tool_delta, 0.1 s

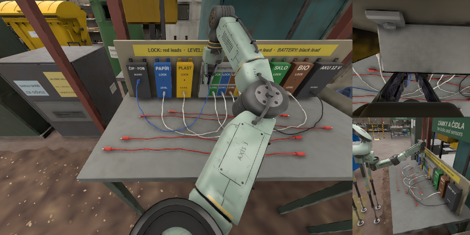R 165 261 583, 0 100 6, 100 0 4, 14. Base. Head 0 42. Camera 410, 0 67 74, 100 0 0

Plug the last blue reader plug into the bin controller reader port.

R500500500500501500510 B500500500
